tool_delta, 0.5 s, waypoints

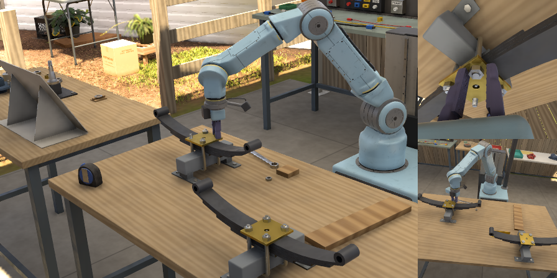R -21 698 1777, -1 100 0, 23 0 -97, 25. Camera 824, -3 37 93, 100 7 0

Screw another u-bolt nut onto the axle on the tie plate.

R510492500500500374500
